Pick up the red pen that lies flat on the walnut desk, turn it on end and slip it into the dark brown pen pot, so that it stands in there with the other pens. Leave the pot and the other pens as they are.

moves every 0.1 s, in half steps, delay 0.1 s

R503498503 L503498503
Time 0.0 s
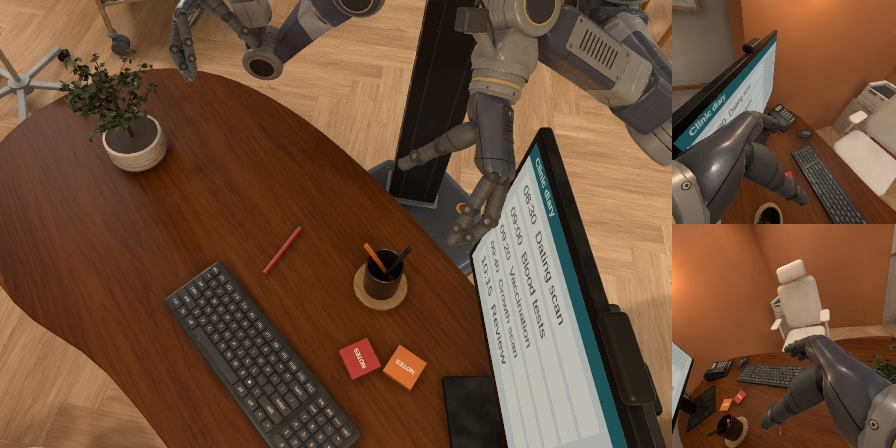C559 R457643413553552433424496436096t515488623i521606624m504606625r487607622l472604602e466693475 L532628334437573473454493588096t515512623i521394624m504394625r487393622l472396602e619628368

Rm500498500
Ri498500500m500481499r500489501l500498501
Ri496500500m500456485r500458494l502476507
Ri495500500m502445462r502437467l506446496
Rm502460457r503450448l507440468
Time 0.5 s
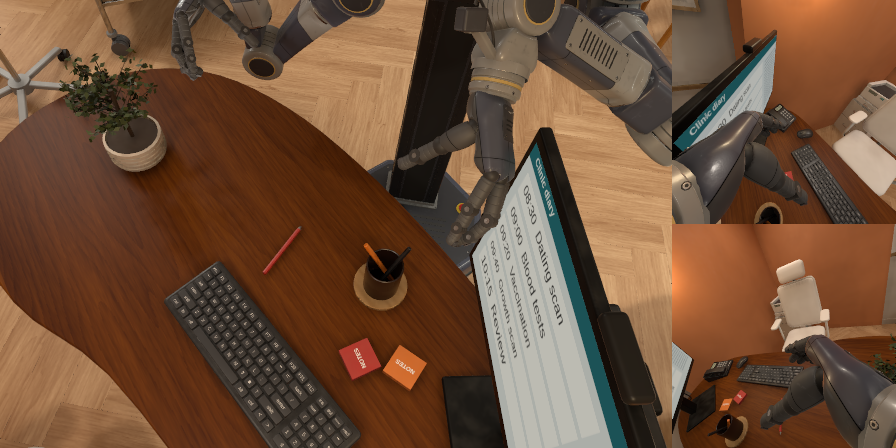C559 R457643414553552433423496436085t515488623i518605624m504571617r487576620l473588608e466693475 L532628335437573473454493588096t515512623i521394624m504394625r487393622l472396602e619628368

Ri498500500m502483470l505463455
Rl501490465
Rm500499494l500500486
Rt500501500i500499500m500500495r500501495l500501494
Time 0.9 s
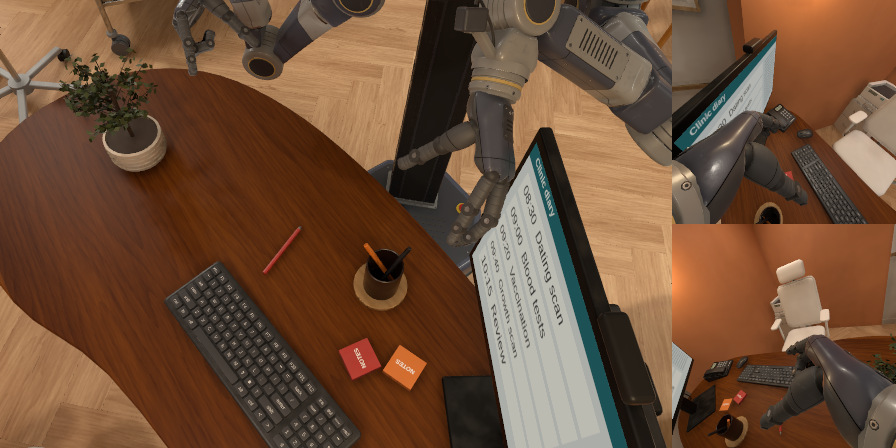C559 R457643414553552433423496436072t515488623i515605624m506543579r490539571l478538564e466693475 L532628335437573473454493588096t515512623i521394624m504394625r487393622l472396602e619628368

R505504496503496503500t500509501i500491501
R508514491505488506500t500514501i500488501
R513526484511480509500t500514499i500485495
R519536479514474514500t500512493i500486489 L503500500
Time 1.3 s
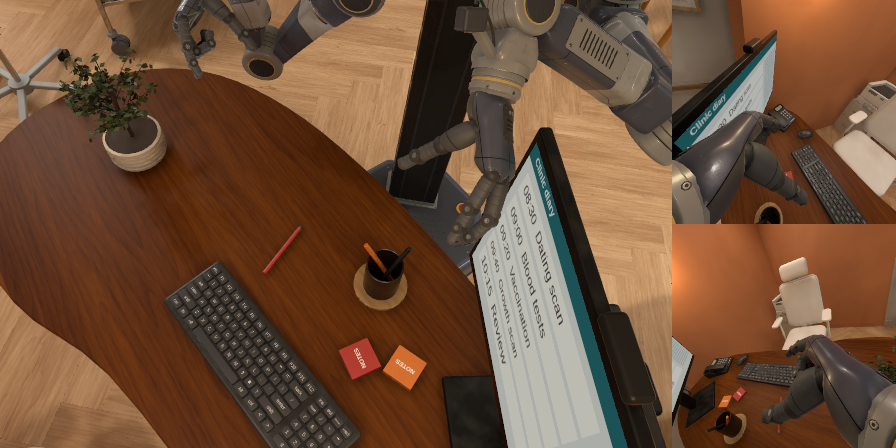C559 R458645412555556438428496431055t515499624i515594625m506543574r490540566l479539560e465693473 L532628335437573473454493588096t515512623i521394624m504394625r487393622l472396602e619628368

R522548471518468521500t500513485i500486483
R527560464519462526500t501510485i501489488e501504486
R532568460517458530500t501511489i501490494e503502500
R533572459514456532500t501511495i501491499e503504497
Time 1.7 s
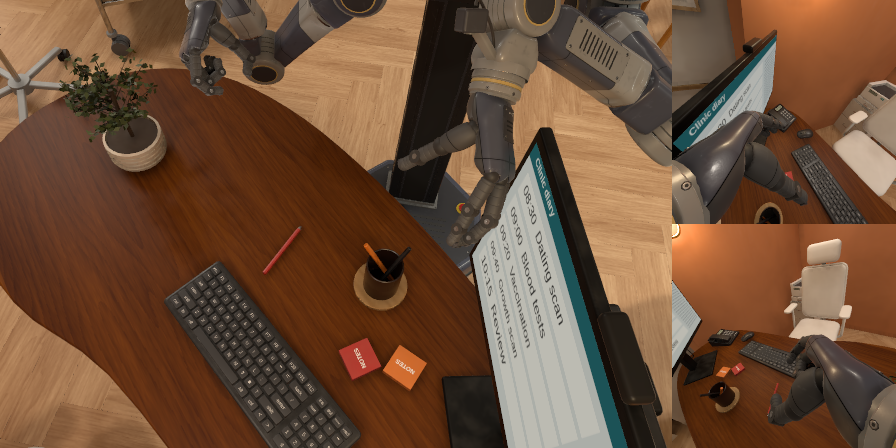C559 R462658406558572462449496414030t516515609i516575608m506543574r490540566l479539560e465694471 L532628334437573473454493588096t515512623i521394624m504394625r487393622l472396602e619628368

R534576460513456534500t501510498i501495500e506506492
R534578460511456535500t500503500i500496500e506504498
R536578462507456536500e507506496
R534578463504456536500i500498500e514514488
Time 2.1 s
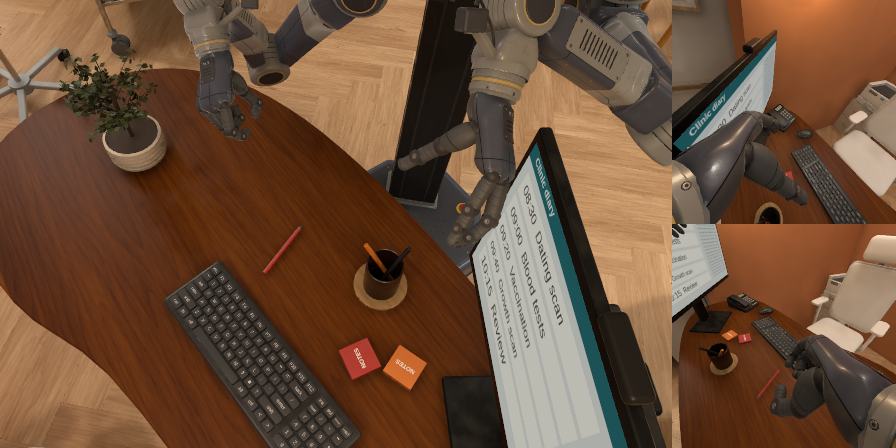C559 R469676397546588488482496402016t517524607i517568608m506543574r490540566l479539560e467695470 L532628334437573473454493588096t515512623i521394624m504394625r487393622l472396602e619628368

R536578465500456537500t500502500e518518484
R534580466498456538500t501504500e524520488
R534578469494456536500t500501499i500497499e528522492
R531574471491456536500t500505498i501493498m500500498r500500497l500500498
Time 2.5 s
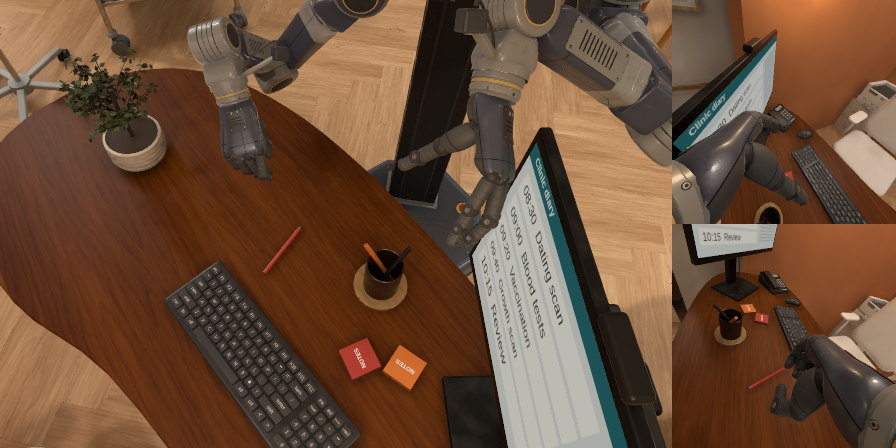C559 R475694390522597500517496401014t517526607i517567608m506543574r490540566l479539560e472700468 L532628334437573473454493588096t515512623i521394624m504394625r487393622l472396602e619628368

R529572475489456536500t500501499i500498499m500501500r500500499l501500500
R527570480484456534500t501500501i500502501m500500501r500500501
R524566482482456531500l500500501e555528506
R520562486481456530500m500500501r500500501e556526507
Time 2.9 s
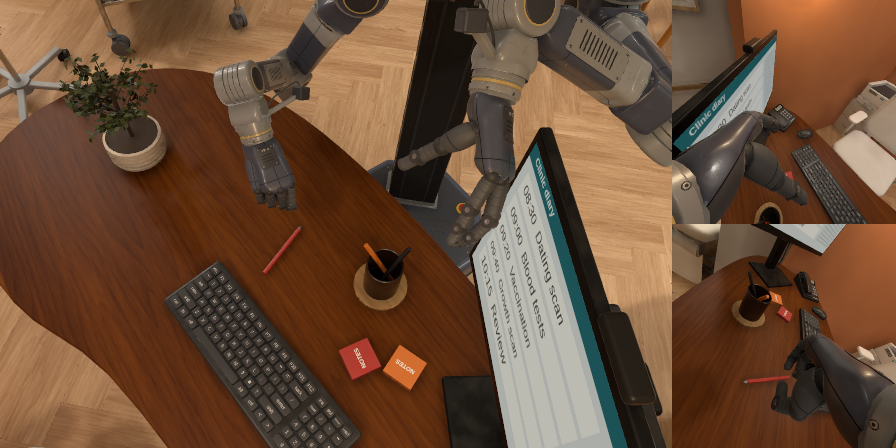C559 R480710384498600494549496413012t517527606i518565607m506543574r490540566l479539559e482705469 L532628334437573473454493588096t515512623i521394624m504394625r487393622l472396602e619628368

R516554491479456528500
R513546494478458527500
R509536498478464521500
R506528500482470516500e560518496
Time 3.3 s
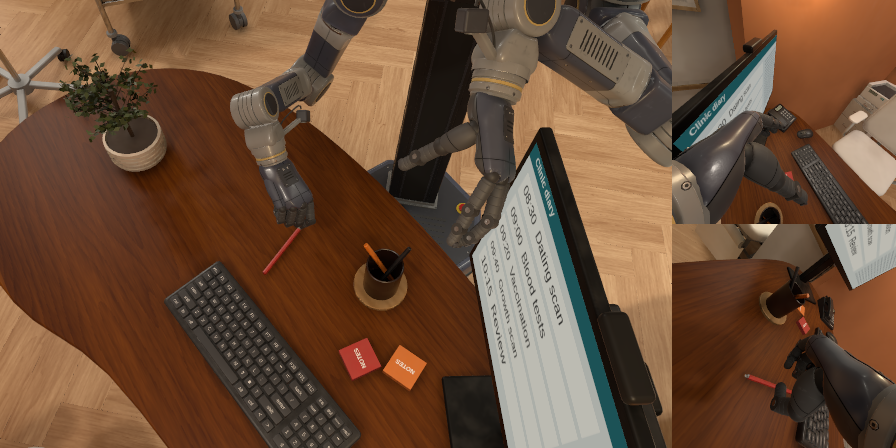C559 R483721381483595475575496434013t518527607i518566608m506543575r490540566l478539560e494710471 L532628334437573473454493588096t515512623i521394624m504394625r487393622l472396602e619628368

R504520502486478512500e553514489
R503512503491486508500e535508491
R500504503495492504500e516504494
hold
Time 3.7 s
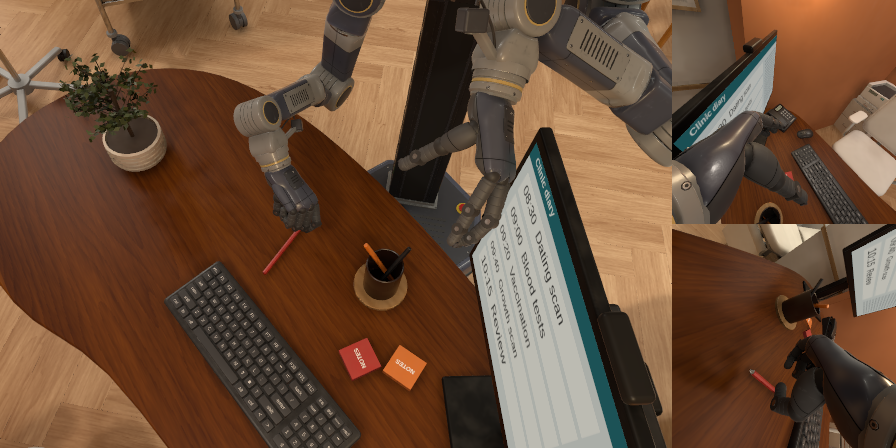C559 R483725381480591464584497446013t518527607i518566608m506543575r490540566l478539560e503712469 L532628334437573473454493588096t515512623i521394624m504394625r487393622l472396602e619628368

hold
R503500503500500500500
hold
R501502502
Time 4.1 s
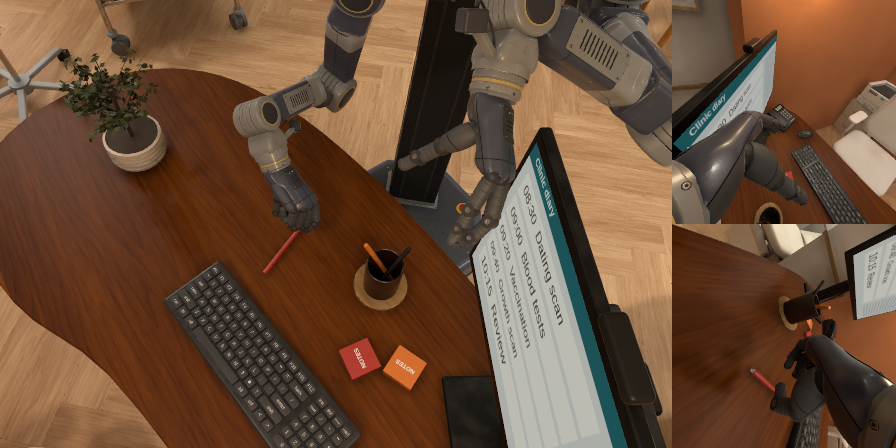C559 R483725381481591463584497447013t518527607i518566608m506543575r490540566l478539560e503712469 L532628334437573473454493588096t515512623i521394624m504394625r487393622l472396602e619628368

R501512502
R501526502e534506487
R501536502e545508482
R501540502e544504487
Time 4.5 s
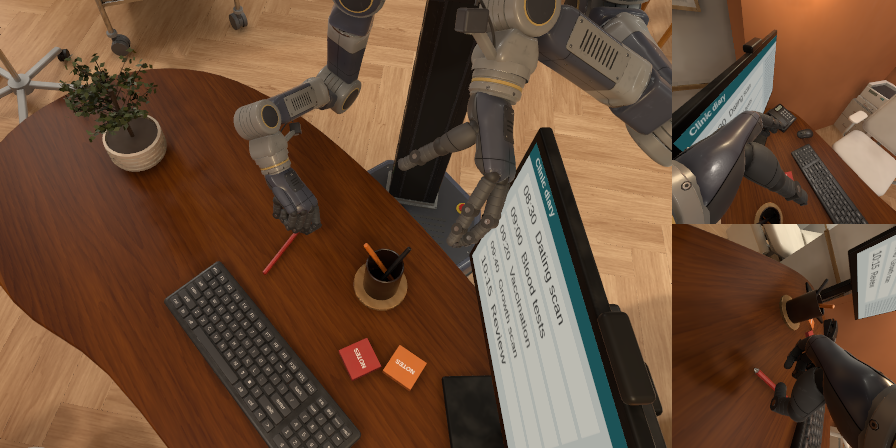C559 R483730381481591464584496446013t518527607i518566608m506543575r490540566l478539560e510713467 L532628334437573473454493588096t515512623i521394624m504394625r487393622l472396602e619628368

R501536502e535502489
R501530502
R501524502
R500516503500502500500
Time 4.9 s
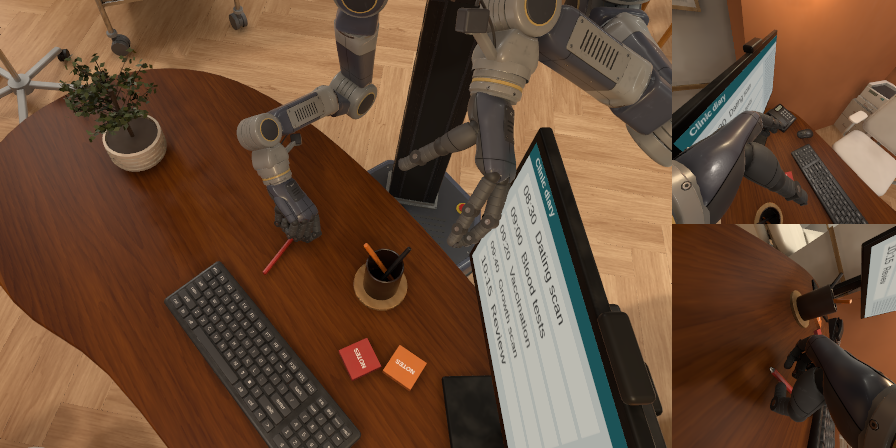C559 R483737381481591464584496447013t518527607i518566608m506543575r490540566l478539560e516714465 L532628334437573473454493588096t515512623i521394624m504394625r487393622l472396602e619628368

hold
R501506502
hold
hold
Rt501505500i500495500
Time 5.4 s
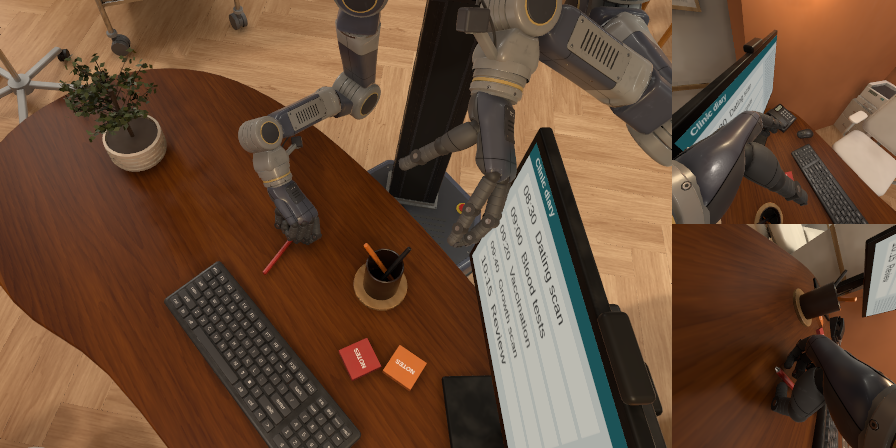C559 R483738381480591464584497446012t517527606i518566608m506543575r490540566l478539560e516714465 L532628334437573473454493588096t515512623i521394624m504394625r487393622l472396602e619628368

hold
hold
Ri501495501
hold
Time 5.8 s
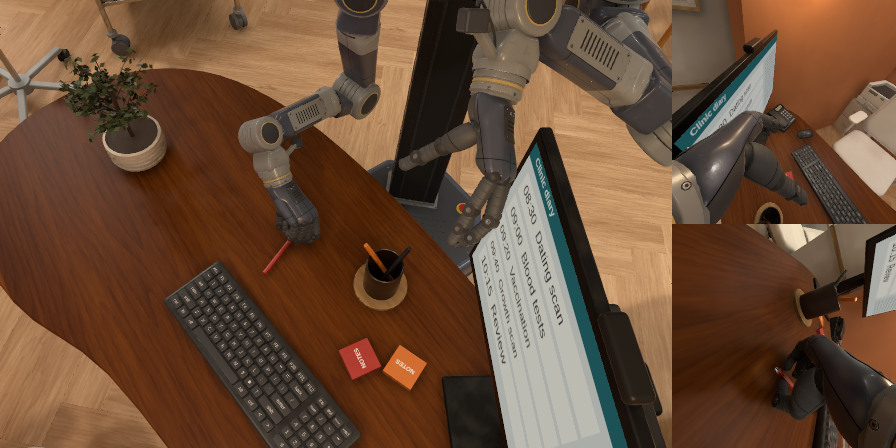C559 R483738381480591464584496446006t517532606i518562607m506543574r490540566l478539560e516714465 L532628334437573473454493588096t515512623i521394624m504394625r487393622l472396602e619628368

Rt500502501i500496501
Rt500503500i500495500
hold
Rt501503500i501495500
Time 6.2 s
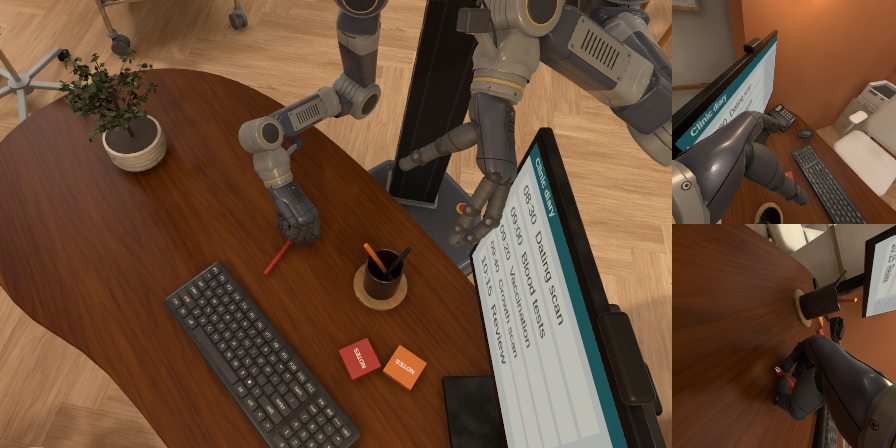C559 R483738381481591463584496446001t517535606i518558607m506543574r490540566l478539560e516714465 L532628334437573473454493588096t515512623i521394624m504394625r487393622l472396602e619628368

hold
Rt501499501i500501501
Rt501501499i500498499m500500499r500500499
Rt501504498i501496498m500500497r500500497l501500497
Rt501505497i501494497
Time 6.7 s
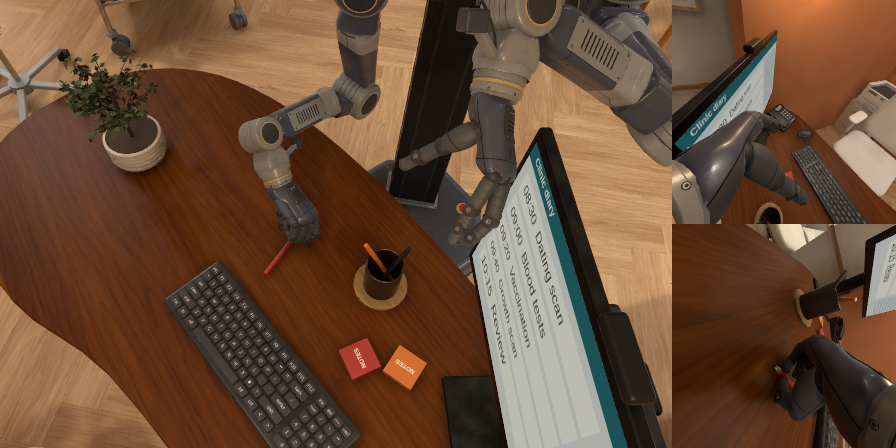C559 R483738381481591464584496446000t517536605i519557606m506543573r490540565l479539559e516714465 L532628334437573473454493588096t515512623i521394624m504394625r487393622l472396602e619628368

R500502503m500500497r500500497
R500494503t501506498i501493498m500500497r500500497l501500497
R500484503m500500497r500500497
R501468502t501505498i501494498m500500497r500500497
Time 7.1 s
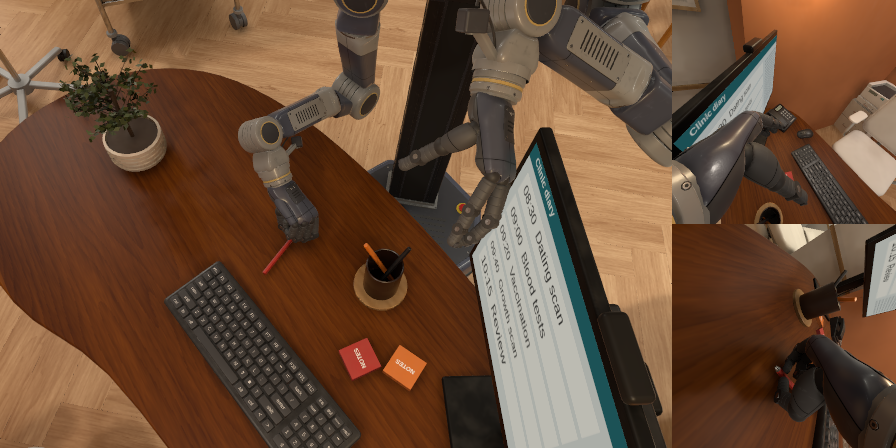C559 R483737381481591464584496446000t517535606i519556607m506544569r490540561l479539555e516714465 L532628334437573473454493588096t515512623i521394624m504394625r487393622l472396602e619628368

R501456502t500503498i500497498m500500497r500500497l500500498
R501448502t500502499i500498499m500500497r500501498
R501452502l500501499
R501470502m500501498r499502499
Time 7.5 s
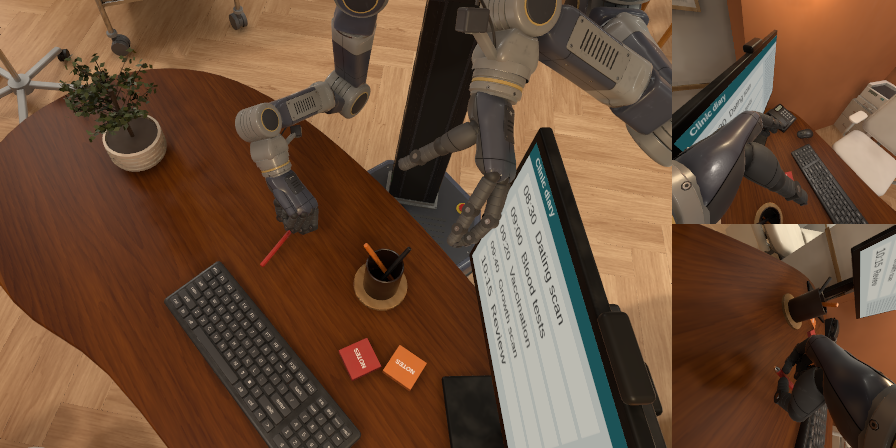C559 R483727381480591464584497446000t517535606i519556608m506544566r491540559l479540553e509713466 L532628334437573473454493588096t515512623i521394624m504394625r487393622l472396602e619628368

Rt501504499i501497499m500501499
hold
hold
R503482497507502496500
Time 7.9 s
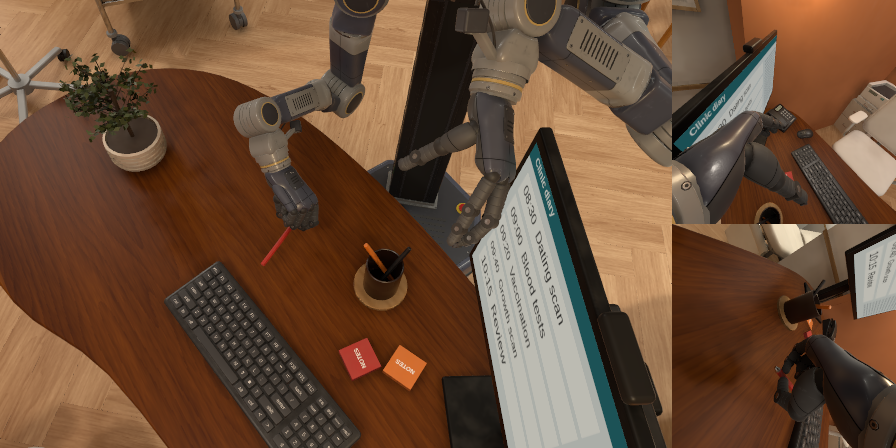C559 R483726381481591464584497446000t518536606i519556608m506544565r490541558l479540553e508713466 L532628334437573473454493588096t515512623i521394624m504394625r487393622l472396602e619628368

R508464494516504491500
R512446487525508486500e384472483
R520432480531510481500e369456459
R531420468539512478500e370438427
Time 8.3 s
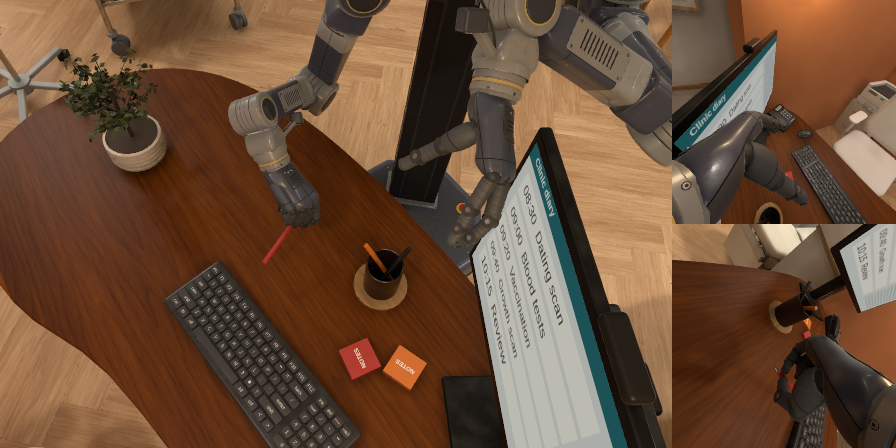C559 R486715378488598482581499441000t518536606i519556608m506544565r490541558l479540553e485707461 L532628334437573473454493588096t515512623i521394624m504394625r487393622l472396602e619628368

R542410459543514474500t500504498i500495497l500501499e389426397
R551408452546516471500t500505498m500500499r500501499e417420384
R557412446545516470500t501506497i501494496l500501499e435412390
R563420444544518468500t501505497i501495497m500500499r500501498e463416398
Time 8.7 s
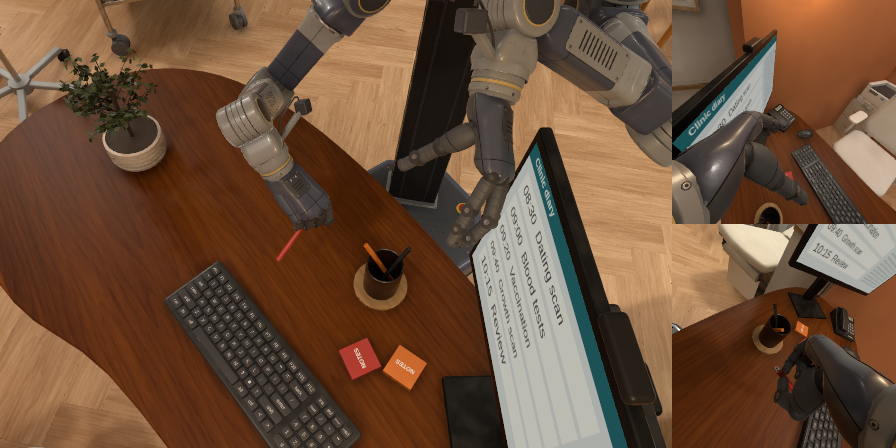C559 R497696369508598516575504434000t517536607i519556608m506545564r490542557l478541552e465690438 L532628334437573473454493588096t515512623i521394624m504394625r487393622l472396602e619628368

R564428443545518467500t501506497i501494497l500500499e484422406
R566440442544516465500t501507496i501493496m500501499e498432415
R564450443544516465500t501508496e518450425
R561464445543516464500i502492496
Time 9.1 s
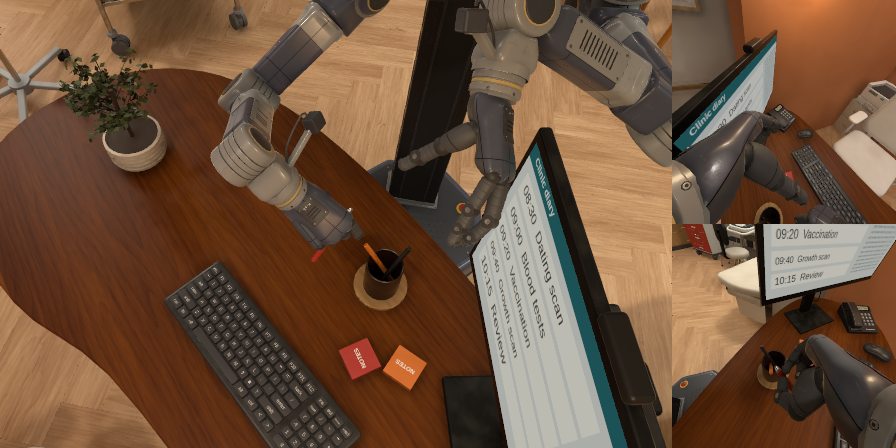C559 R512682357535582545568511427000t518535606i519556608m506545563r490543556l478541551e465675419 L532628334437573473454493588096t515512623i521394624m504394625r487393622l472396602e619628368

R557476449541516465500
R550490457538516465500r500501500
R541500465535516467500t500507497i500494496
R532510476529512473500t500504498i499496497
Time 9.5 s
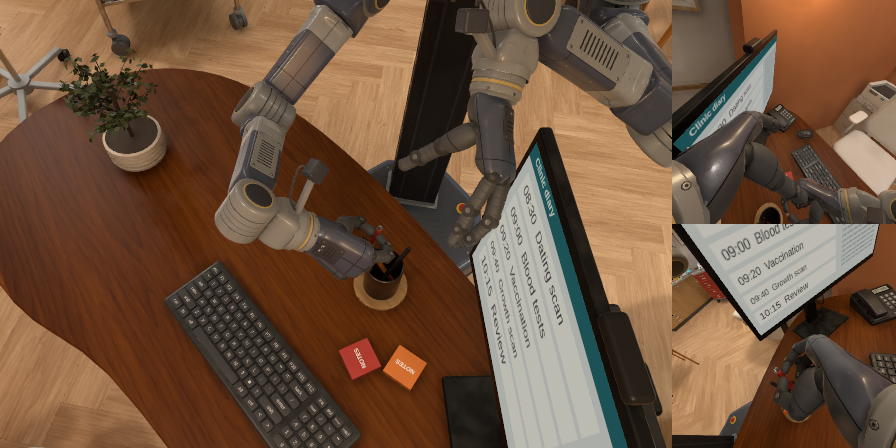C559 R523678348559553560563516424000t518535607i520555608m506545563r490543556l478541551e473673409 L532628334437573473454493588096t515512623i521394624m504394625r487393622l472396602e619628368

R523514483522510476500m500499501
R513514491517508483500i501496498r500499501l501500501
R507510496511506488500m500499502
R504504499r500499501
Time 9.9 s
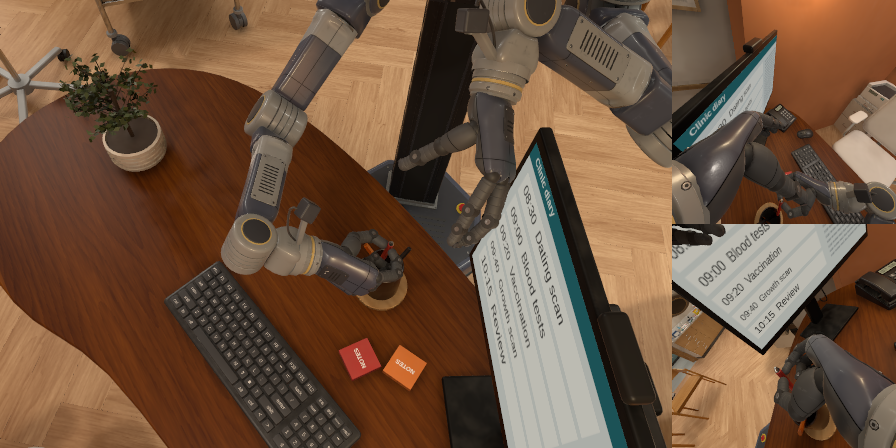C559 R527680345569536563561518423000t517535606i519555608m506544564r490542557l479541552e477676408 L532628334437573473454493588096t515512623i521394624m504394625r487393622l472396602e619628368

hold
R503498503500500500500
hold
R501502504
R500512506
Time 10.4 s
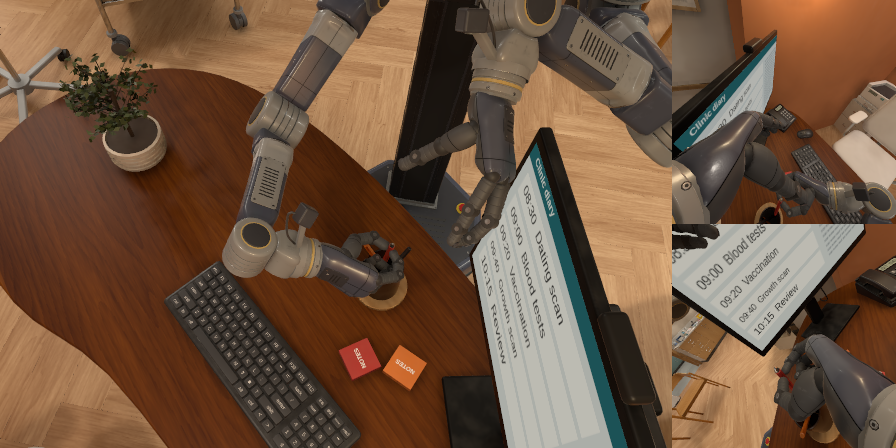C559 R527680345570535563561518423000t517535606i519555608m506544565r490542557l479541552e477677408 L532628334437573473454493588096t515512623i521394624m504394625r487393622l472396602e619628368

R501524507
R501538510
R499548511501500502500
R499554514e499514511
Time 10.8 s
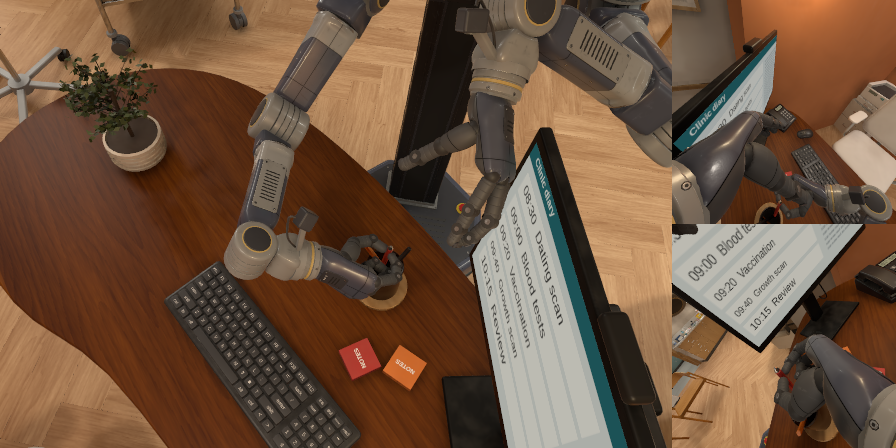C559 R527687346570535563561518423000t517535606i519555608m506544565r490542557l479541552e478680410 L532628334437573473454493588096t515512623i521394624m504394625r487393622l472396602e619628368

R497556515
R497554515
R499554514
R500548513
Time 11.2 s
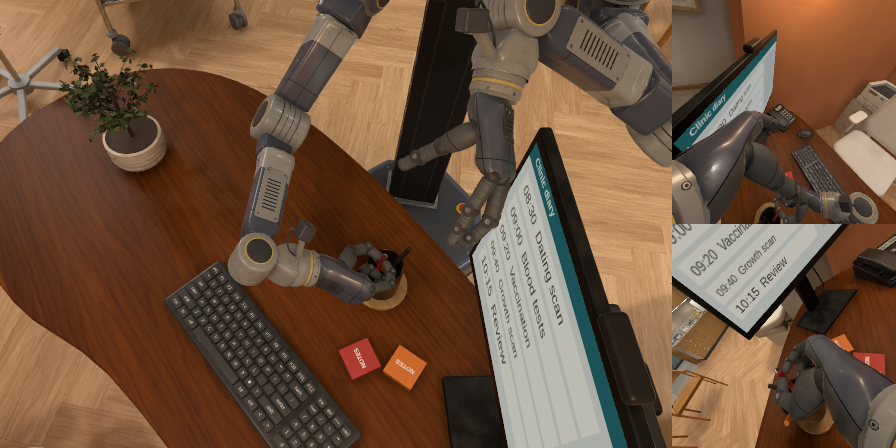C559 R526699349569535563561519423000t517535606i519555608m506544565r490542557l479541552e478684414 L532628334437573473454493588096t515512623i521394624m504394625r487393622l472396602e619628368

R499542511
R499530508
R501520507
R501510504
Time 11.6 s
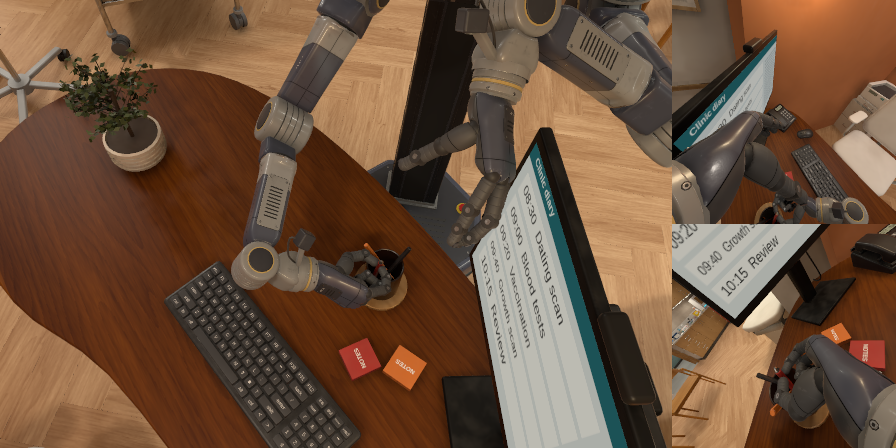C559 R526708351569535563561519423000t517535606i519555608m506544565r490542557l479541552e480687415 L532628334437573473454493588096t515512623i521394624m504394625r487393622l472396602e619628368

hold
Ri501496497
Ri500496497
R503498503t500503499i500497498
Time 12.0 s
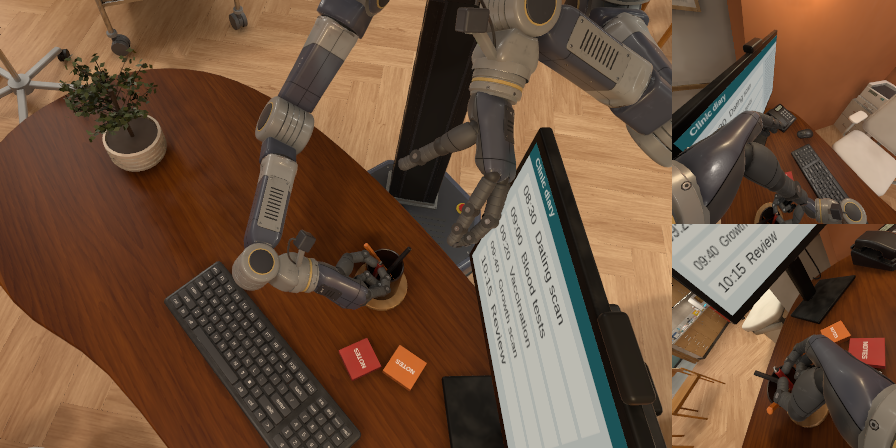C559 R526709351569535563561519423000t518535606i519555608m506544565r490542557l479541552e480687415 L532628334437573473454493588096t515512623i521394624m504394625r487393622l472396602e619628368

Rt500501500i500499500
Rt500499500i500501500
Rt500498500i500502500
Rt500496500i500504500
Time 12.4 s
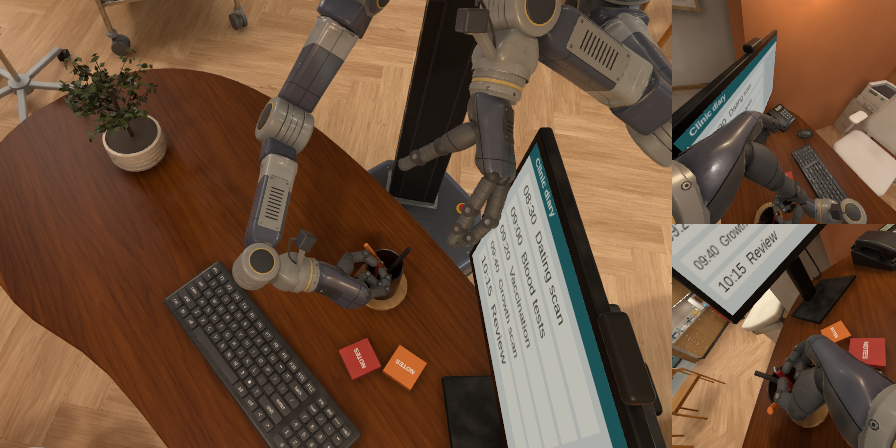C559 R526709351569535563561519423000t517535607i519556608m506544565r490542557l479541552e480687415 L532628334437573473454493588096t515512623i521394624m504394625r487393622l472396602e619628368

Rt500495500i500505500
Rt500497500i499506500m500499504r500500502l500499502
Rm500500506r500497504l501497503
R501496502t500497500i499505500m500500506r500498506l500498505
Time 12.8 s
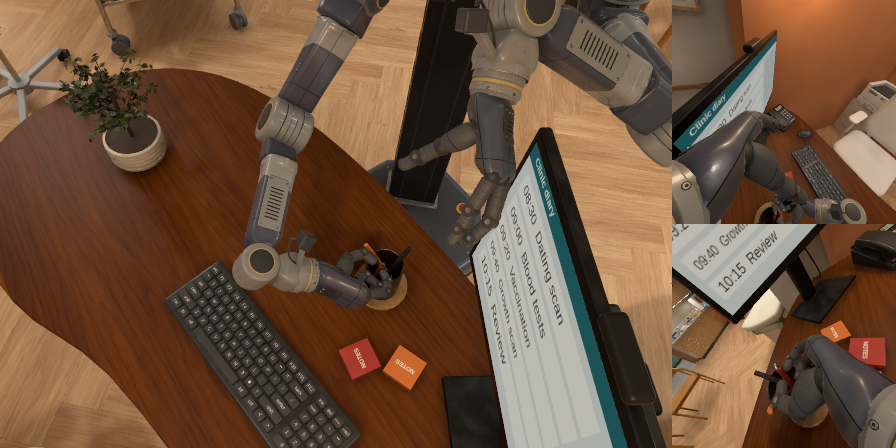C559 R526709351569535563561519423008t517530606i518562608m506543567r490542559l479541553e480687416 L532628334437573473454493588096t515512623i521394624m504394625r487393622l472396602e619628368

R501482502m500500505r500500504
R500464500498500501500t500496500i500504500r500501503l500500503
R496448498495500504500t499490501i499510499m500500502r500500502
R490436495492500509500t498491500i499510499r500500502l500500502e479476491
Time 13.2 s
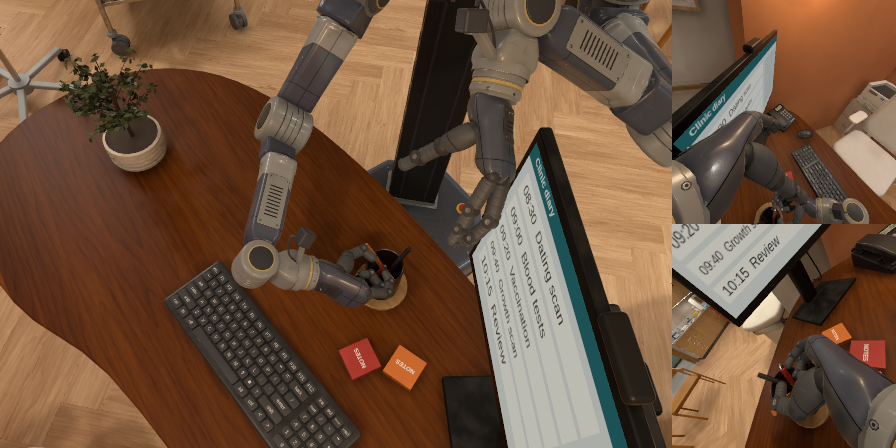C559 R526704351569536563560519423014t517527606i518568608m506543573r490541564l479539558e478686415 L532628334437573473454493588096t515512623i521394624m504394625r487393622l472396602e619628368

R487430490484500519500t498492501i499507500r500500502e473466489
R483428486475500526500t499496500
R481434484472500529500t500498500
R479442481474500528500
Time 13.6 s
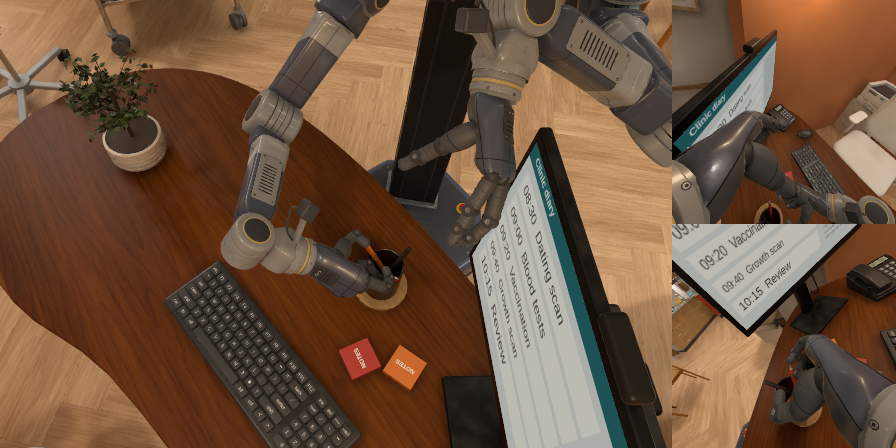C559 R522690348562554556558517420028t515517607i517576608m506544574r490541566l478539559e472678413 L532628334437573473454493588096t515512623i521394624m504394625r487393622l472396602e619628368

R478450480478500524500
R479456481483500520500
R483468483489500512500
R488478489494500508500
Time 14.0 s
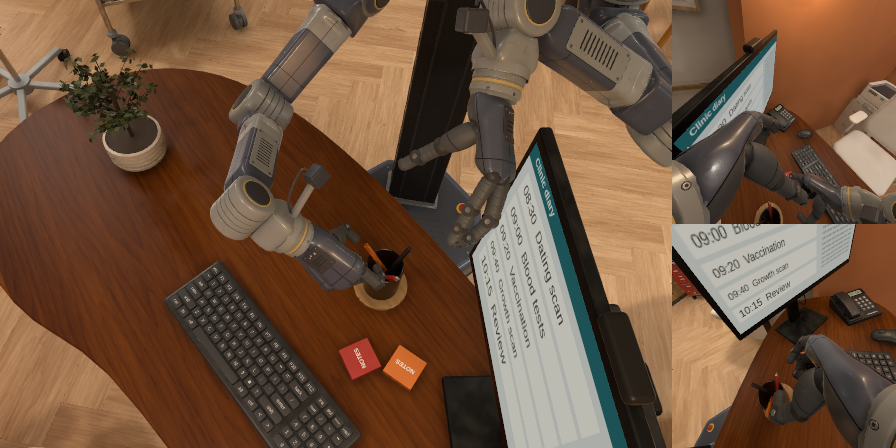C559 R516680343552572547555514418028t516517607i516576608m506544574r490541566l478539559e470670410 L532628334437573473454493588096t515512623i521394624m504394625r487393622l472396602e619628368

R493488495
hold
hold
hold
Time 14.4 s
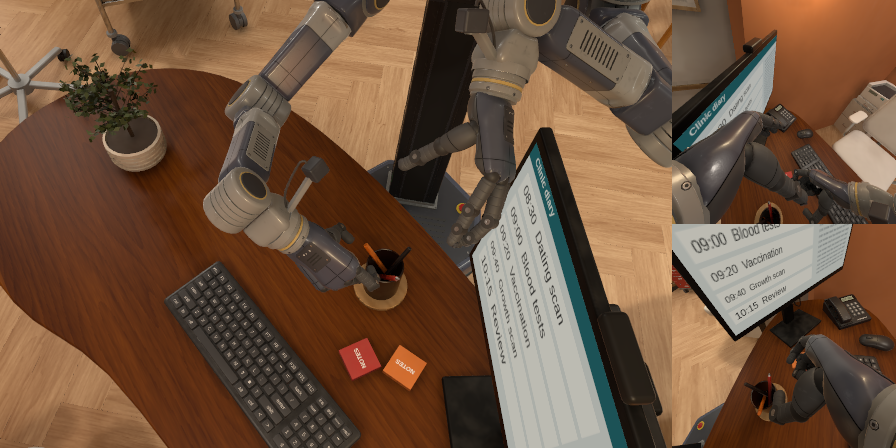C559 R515678341550574545555514417028t516517607i516576608m506544574r490541566l478539559e469669409 L532628334437573473454493588096t515512623i521394624m504394625r487393622l472396602e619628368

hold
hold
R504498505
hold
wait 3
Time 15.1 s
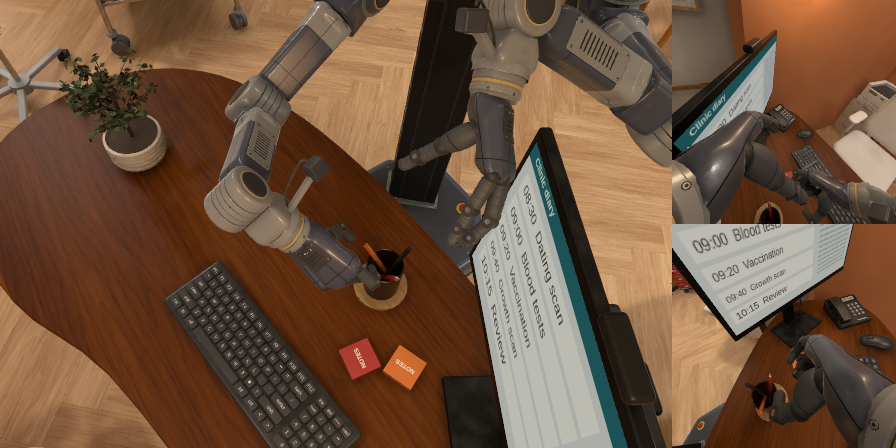C559 R515678341550574545555514417028t516517607i516576608m506544574r490541566l478539559e469669410 L532628334437573473454493588096t515512623i521394624m504394625r487393622l472396602e619628368

hold
hold
hold
hold
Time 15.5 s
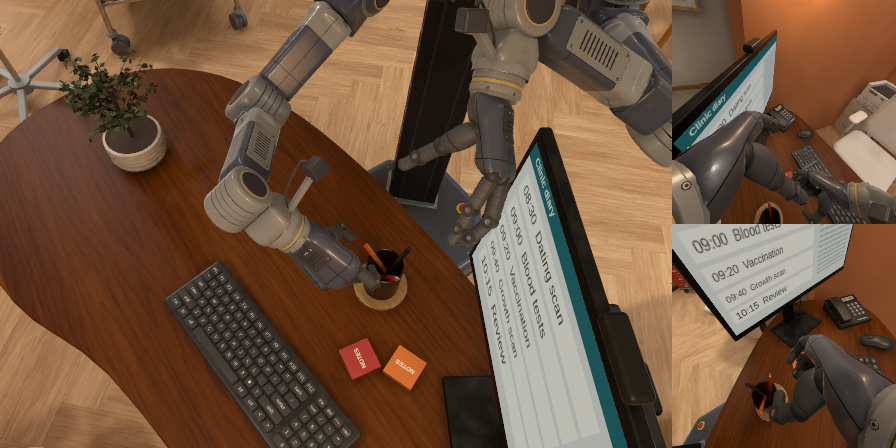C559 R515678341550574545555514417028t516517607i516576608m506544574r490541566l478539559e469669410 L532628334437573473454493588096t515512623i521394624m504394625r487393622l472396602e619628368

hold
hold
hold
hold
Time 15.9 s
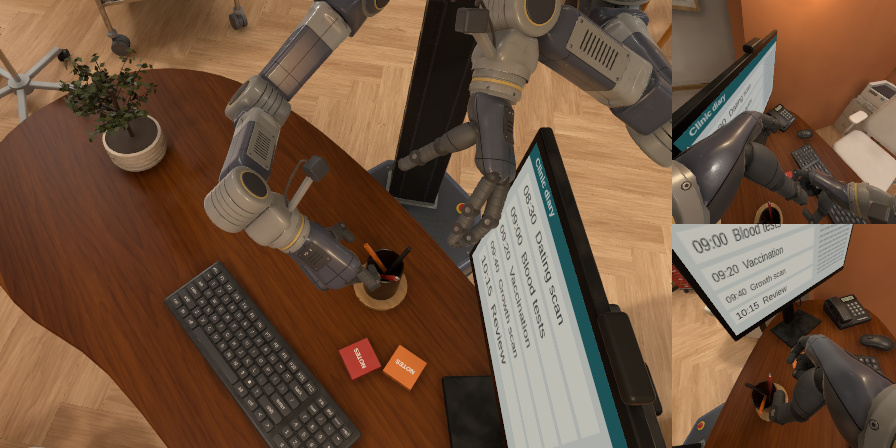C559 R515678341550574545555514417028t516517607i516576608m506544574r490541566l478539559e469669410 L532628334437573473454493588096t515512623i521394624m504394625r487393622l472396602e619628368

done
